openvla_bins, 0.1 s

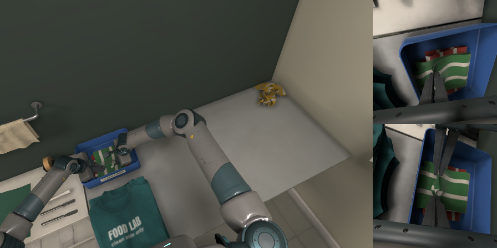R -364 201 1198, -38 47 80, -41 -86 31, 3. L -446 234 1177, 22 25 95, -41 -86 32, 4. Base. Camera 1119, -4 -61 -79

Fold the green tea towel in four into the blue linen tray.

128 128 128 128 128 128 0 128 128 128 128 128 128 0 128 128 128
